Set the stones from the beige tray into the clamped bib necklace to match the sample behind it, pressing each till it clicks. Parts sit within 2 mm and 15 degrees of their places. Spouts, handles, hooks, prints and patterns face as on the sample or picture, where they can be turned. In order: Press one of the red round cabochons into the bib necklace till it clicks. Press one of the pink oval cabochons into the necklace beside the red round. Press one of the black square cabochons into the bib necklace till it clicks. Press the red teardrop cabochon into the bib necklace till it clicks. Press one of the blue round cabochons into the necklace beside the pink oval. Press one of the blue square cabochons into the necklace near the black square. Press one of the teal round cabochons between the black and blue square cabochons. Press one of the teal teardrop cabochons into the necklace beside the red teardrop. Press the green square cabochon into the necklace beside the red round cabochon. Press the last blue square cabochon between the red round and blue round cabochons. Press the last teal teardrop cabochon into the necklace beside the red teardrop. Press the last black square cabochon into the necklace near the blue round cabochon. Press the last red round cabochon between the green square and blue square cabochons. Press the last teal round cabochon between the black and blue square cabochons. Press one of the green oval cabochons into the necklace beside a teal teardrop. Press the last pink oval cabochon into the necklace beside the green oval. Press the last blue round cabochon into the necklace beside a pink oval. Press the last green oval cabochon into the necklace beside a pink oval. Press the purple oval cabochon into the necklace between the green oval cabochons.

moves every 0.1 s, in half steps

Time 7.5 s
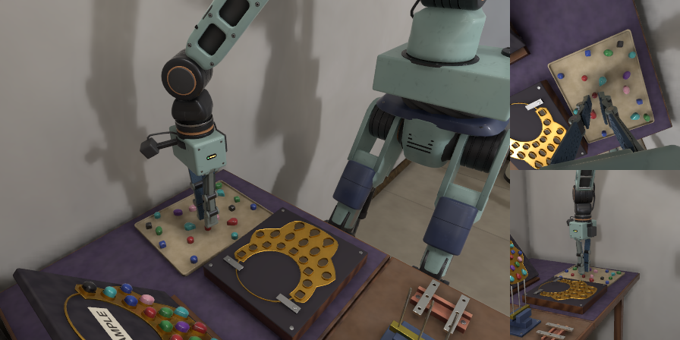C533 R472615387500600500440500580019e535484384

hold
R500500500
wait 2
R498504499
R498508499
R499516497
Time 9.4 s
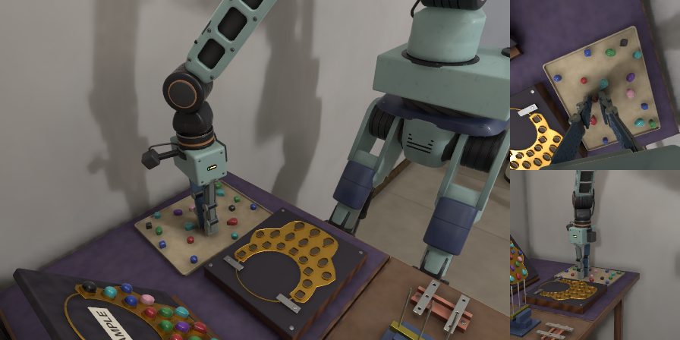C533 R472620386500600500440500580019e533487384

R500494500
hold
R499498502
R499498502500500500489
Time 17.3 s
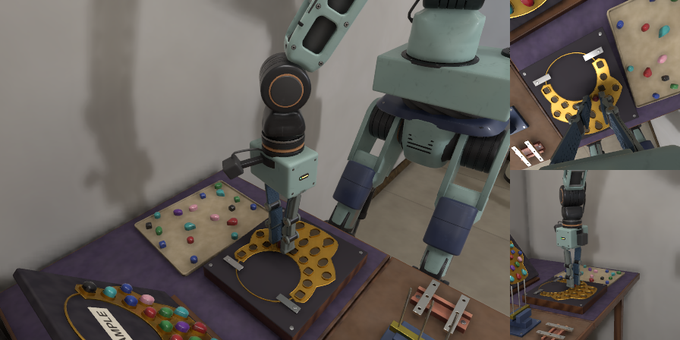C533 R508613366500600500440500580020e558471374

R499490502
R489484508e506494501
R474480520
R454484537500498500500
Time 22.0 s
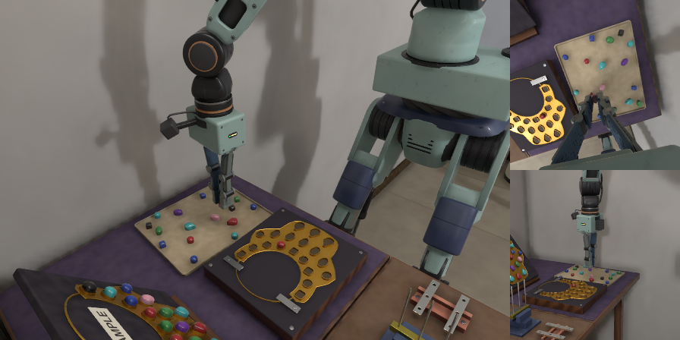C533 R483607389499600500433499574012e542472386

R589498442499490497500
R584510447500490500500
R577518452500492500500
R557520464
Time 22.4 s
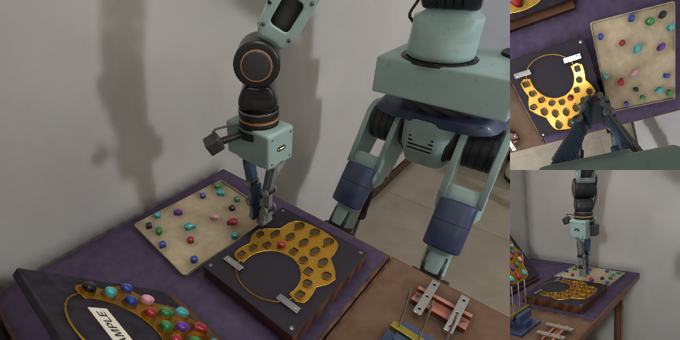C533 R501609378499600500428500569012e552468381

R537518476501496498500
R519512490
R506506497
hold
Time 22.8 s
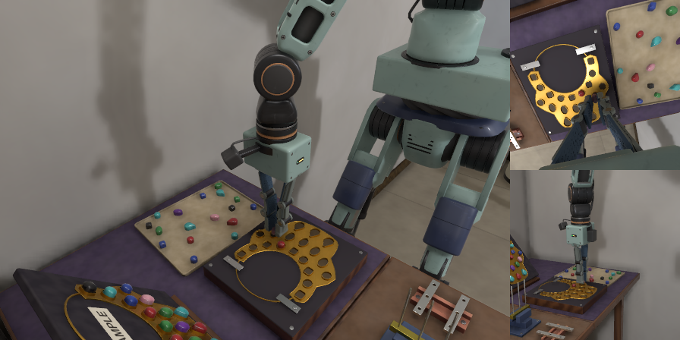C533 R506611374500600500426500568012e554468379

hold
hold
R497500501
hold
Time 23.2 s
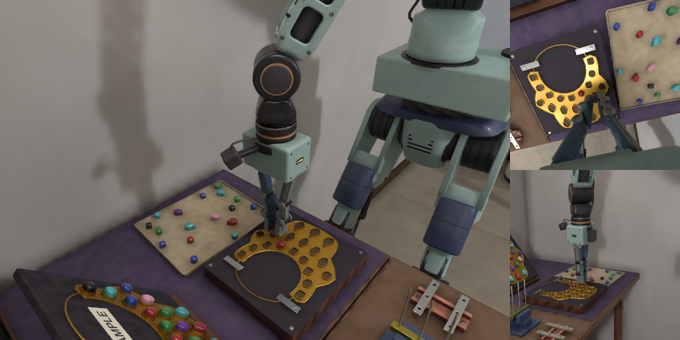C533 R506612375500600500427500568012e554468379

R497502501
R499506502
R499512502
R500514500
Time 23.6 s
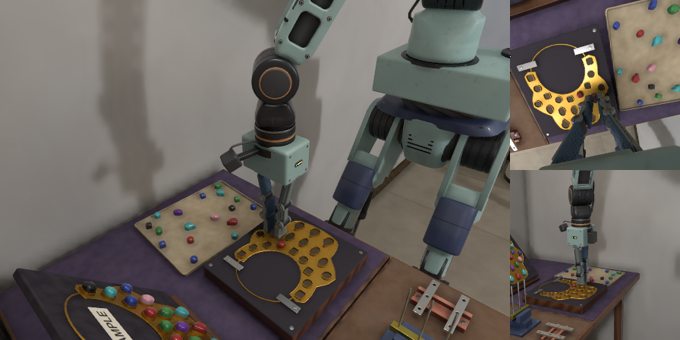C533 R506613375500600500426500568012e553469379

R500514500
R500520500
R500524500
hold
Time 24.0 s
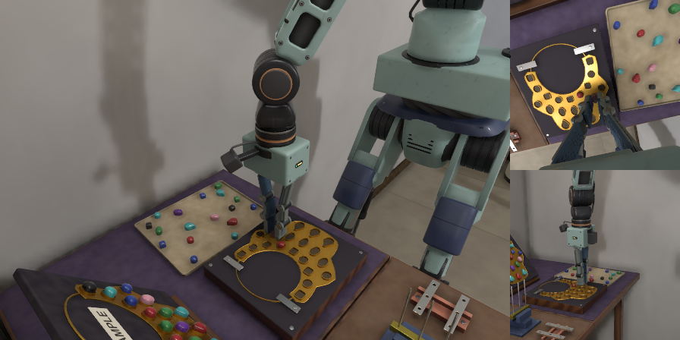C533 R506613375500600500426500568012e552470379

R500518500
R500510500
R500504500
R500496500
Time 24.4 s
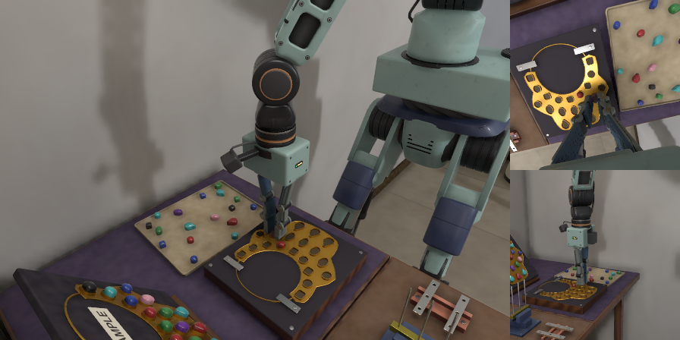C533 R506613375500600500426500568012e553470379

hold
hold
R500496500500500500510
R500496500500500500505
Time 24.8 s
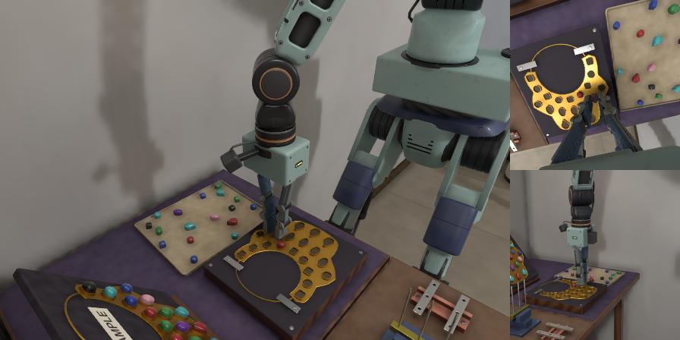C533 R506613375500600500426500568019e553469379

R500496500
hold
hold
R500494500
R499488502
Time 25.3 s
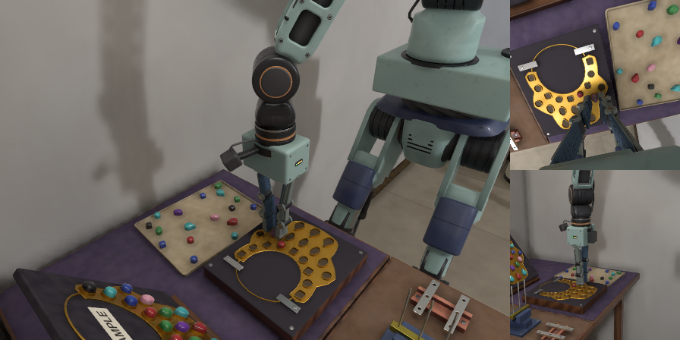C533 R506612375500600500426500568017e553469379

R494482508e505490503
R485482517500502500500e499490506
R468488535e481496515
R454498555500502500500e462504525
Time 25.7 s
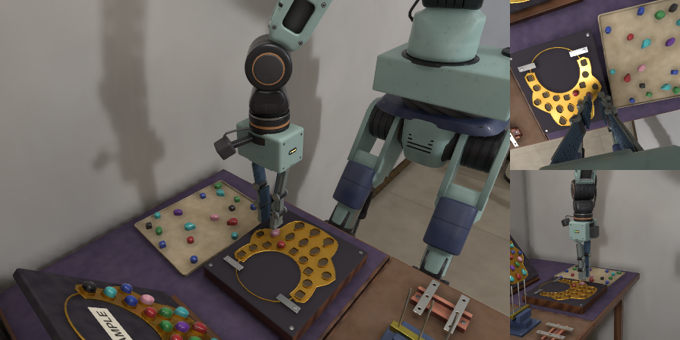C533 R502609379500600500427500568017e552467381

R442510569500504500500e448514531
R439518574e440522534
R440522572500502500500e440524534
R444522565500504500500e448526531
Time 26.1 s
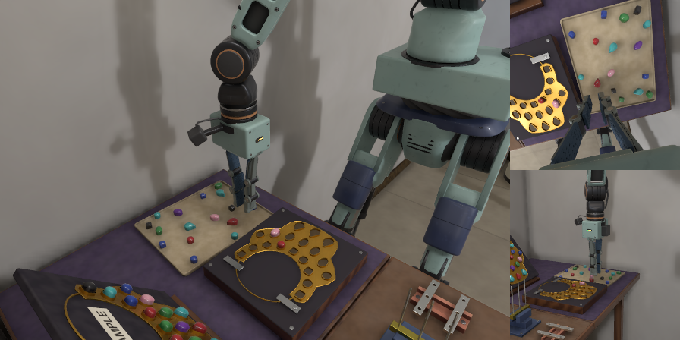C533 R491611392500600500428500570017e540471388

R460518547e463522524
R476514528e477514513
R489508512e488506505
Re497502501
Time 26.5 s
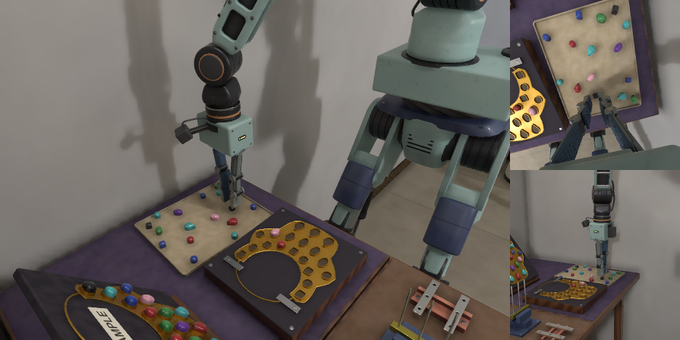C533 R483615401501600500429500571017e534474392

R500502500
hold
hold
R500506500
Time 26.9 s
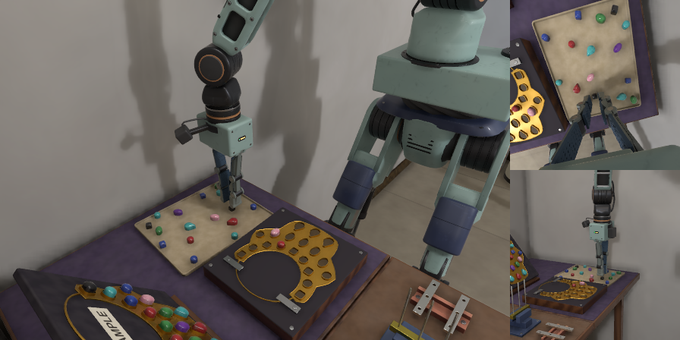C533 R483615401500600500429500571017e534475392

R500512500
R500518500
R500518500
R500512500
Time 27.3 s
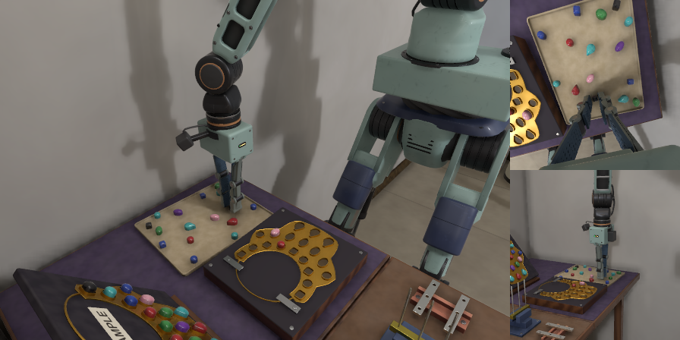C533 R483618401500600500429500571017e532477392

R500506500
hold
hold
R500500500500500500490
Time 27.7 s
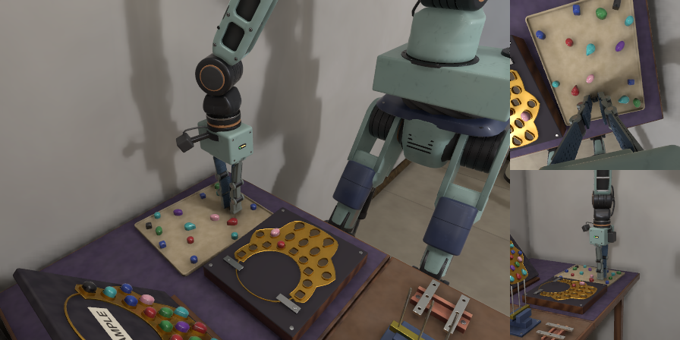C533 R483619401500600500429500571017e532477392

hold
hold
hold
hold
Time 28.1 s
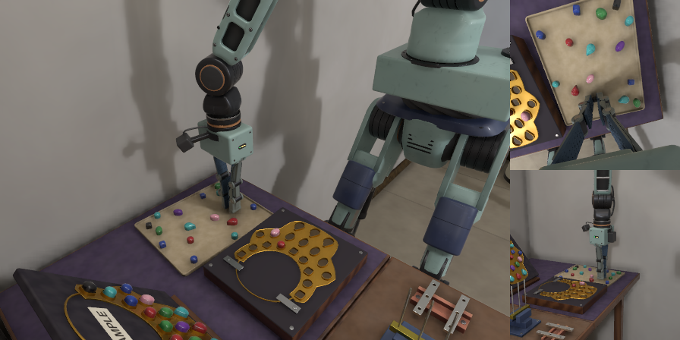C533 R483619401500600500429500571011e532477392

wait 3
R502492501
R502482496
R510470480
R518462460
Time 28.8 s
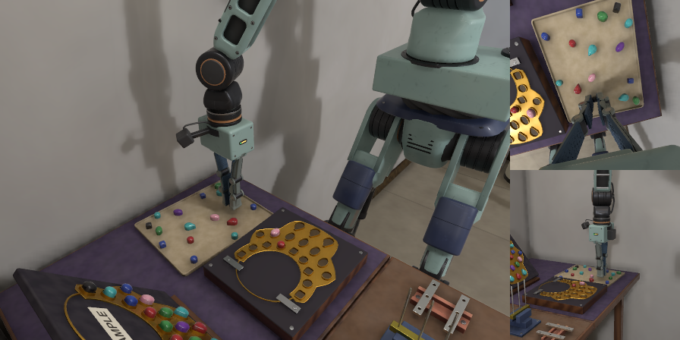C533 R484616400500600500430500571011e535474391

R530460437500498500500
R541462416e563476456
R550472404500498500500
R550482400
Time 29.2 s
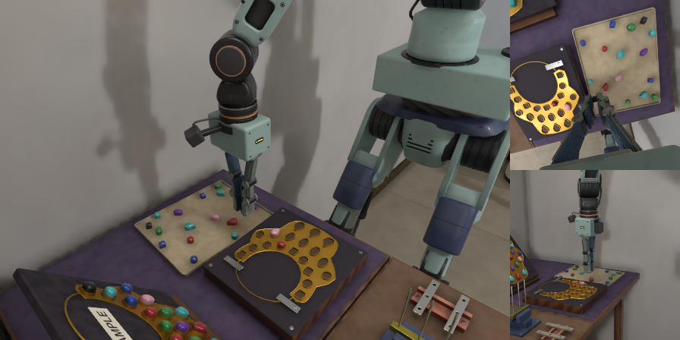C533 R492608383500600500429500570011e547469383

R549492401500498500500
R549498401
R552500401500498500500e555514459
R550502400e555518459
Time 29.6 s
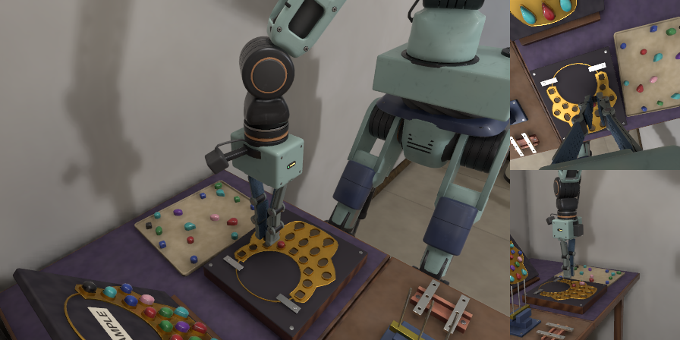C533 R503607362500600500428500569011e560470374

R548508403498498499500e547522461
R543516412
R535520433498498499500
R524518454
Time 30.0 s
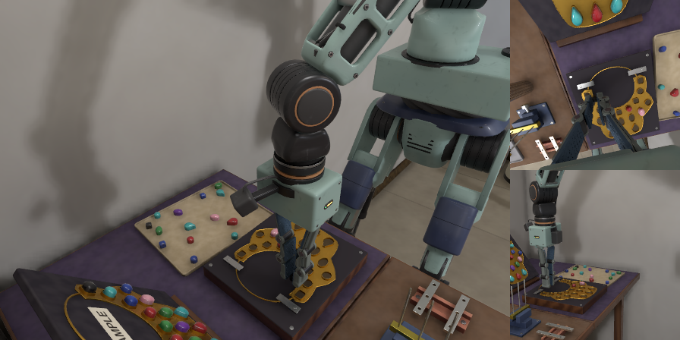C533 R513610343500600501427500568011e568476366

R512512477
R504508493
hold
hold
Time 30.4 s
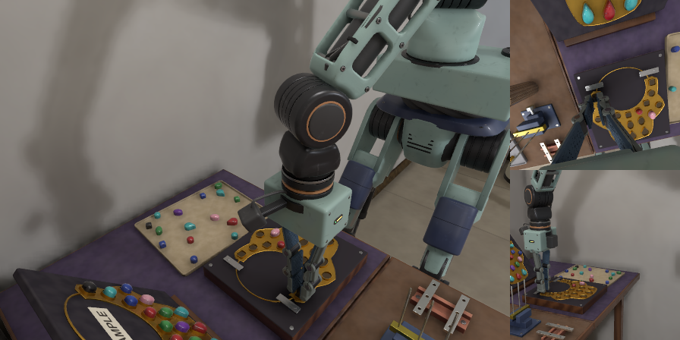C533 R514611340500600500427500568011e569478365

hold
hold
R497500501
R497502501
R499506502
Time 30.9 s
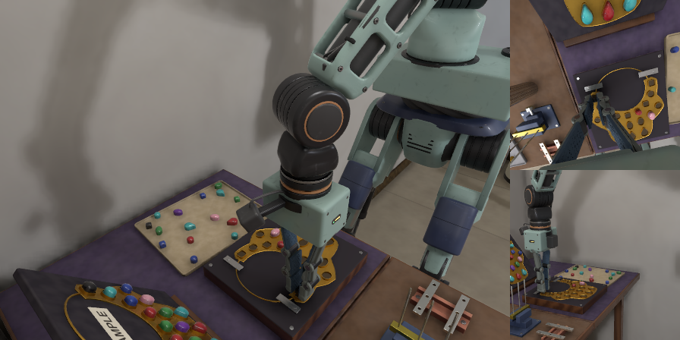C533 R514612340500600500427500568011e568478365

R499512502
R500514500
R499516502
R500520500
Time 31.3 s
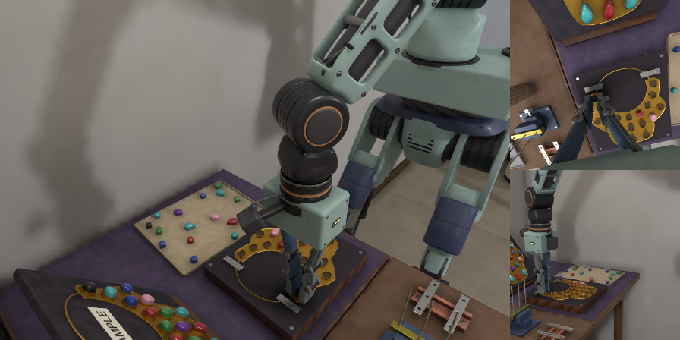C533 R514613340500600499427501568011e568479365

R499522502
R499522502
R499518502
R499510502
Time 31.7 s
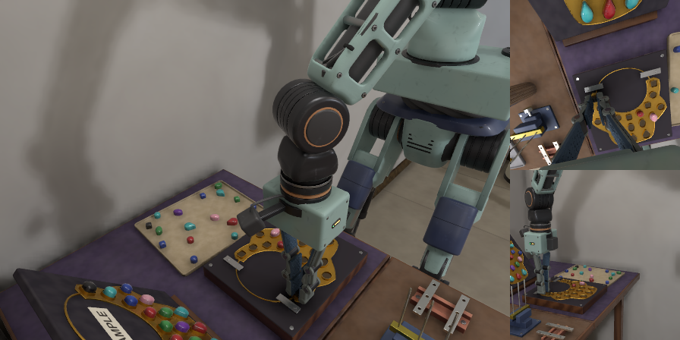C533 R514613340501600500427501568011e567479365

R499502502
R499496502
hold
hold
R499494502500500500510
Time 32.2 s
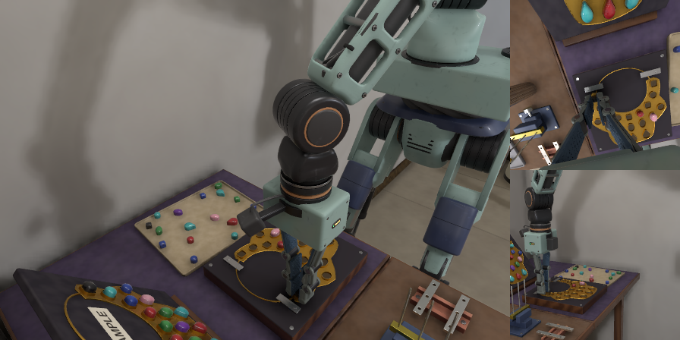C533 R514613340500600500427501568011e568479365

R499494502500500500506
hold
hold
R500498500
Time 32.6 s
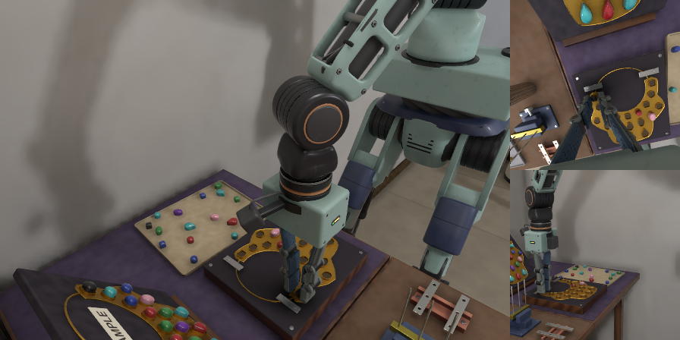C533 R514612340500600500427501568017e568478365

R500492500
R494484508
R487480520500504500500
R475482543500512500500
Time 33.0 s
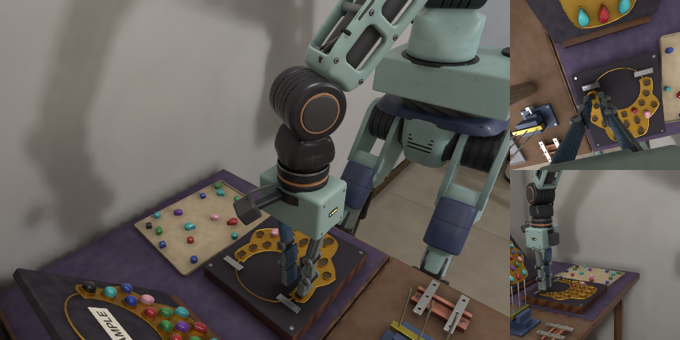C533 R512609342500600500427500569017e567476367

R463490567500516500500e477488518
R453496582500520500507e467490521
R449500589502522501500
R447500590502522501500
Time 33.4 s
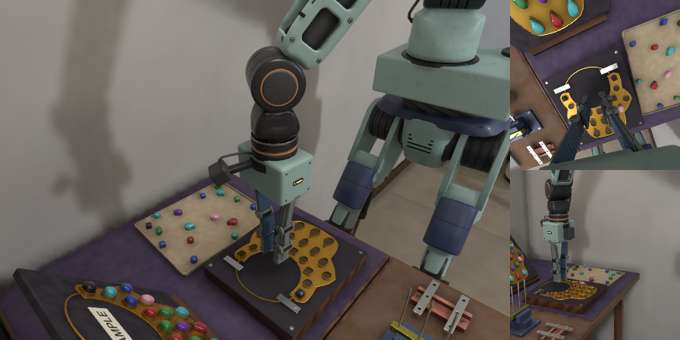C533 R505608356500600500436500577020e561473371

R448502592500522500500
R448508592500522500500
R449516590500522500500
R452522583500522500500e450520523
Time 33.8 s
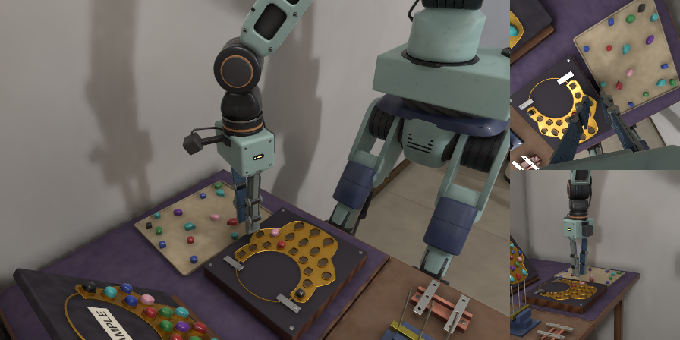C533 R492610379500600500452500588024e548473379

R459522571500518500500e457524518
R471522552502512501500e466520514
R483518527502506501500
R493512510
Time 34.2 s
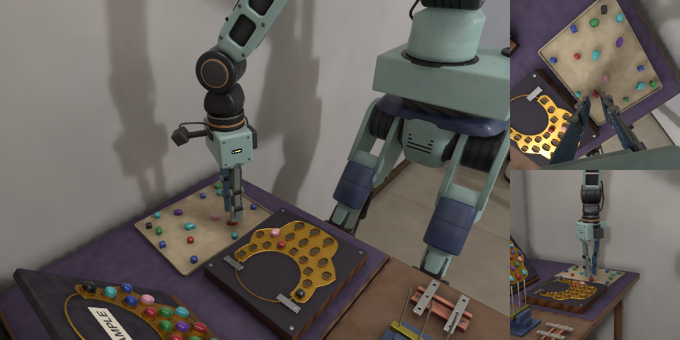C533 R485614390500600500461500592024e541477382

R498506504500502500500
R500502500
hold
hold
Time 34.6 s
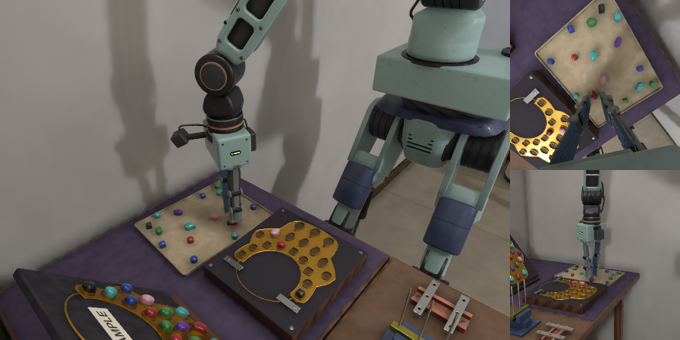C533 R485615391500600500462500592024e540478382

hold
hold
R500506500
R500512500
R500516500
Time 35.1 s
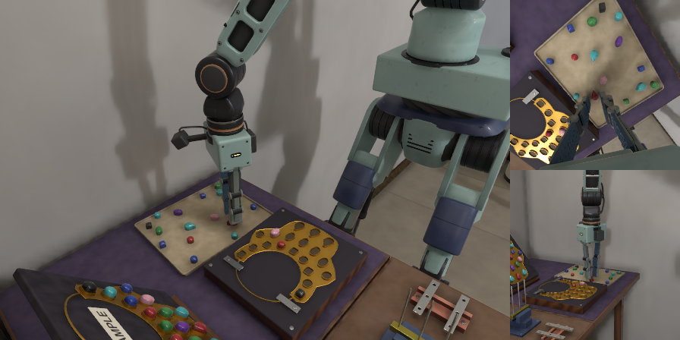C533 R485616390500600500462500592024e540479382

R500518500
R500514500
R500506500
hold
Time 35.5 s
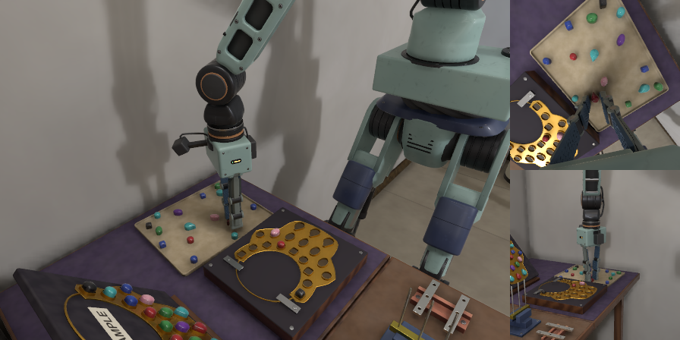C533 R485619390500600500462500592024e538480382

R500500500500500500485
R500500500
hold
hold
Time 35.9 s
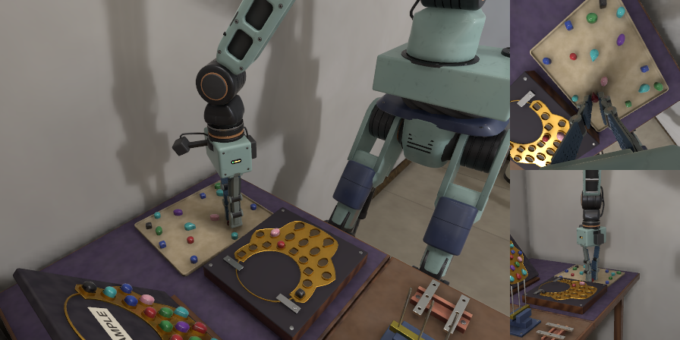C533 R485619390500600500462500592016e538480382

hold
hold
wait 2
R500492500
R503482499
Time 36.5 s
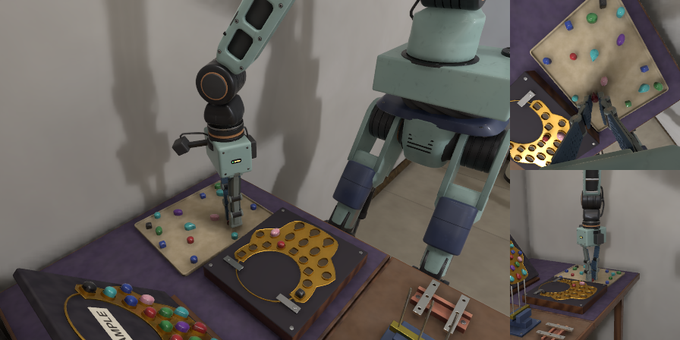C533 R485619390500600500462500592015e539480382

R514470494500496500500
R531462489500490500500
R557458478500482500500
R581462470502474501500
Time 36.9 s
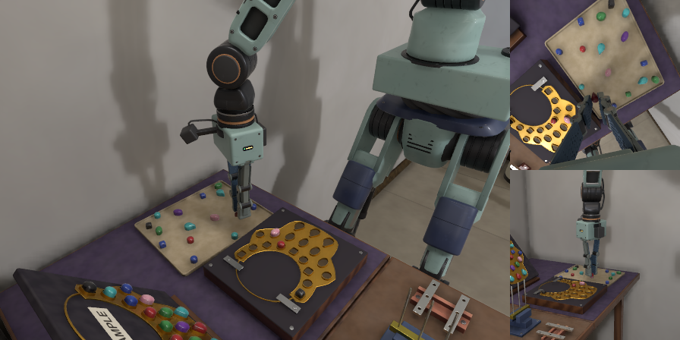C533 R492611388500600499455501589015e545472383

R598472463503470499500
R603484461501468498500e565460493
R601500462501470498500e554472492
R592512466501472498500e538484493
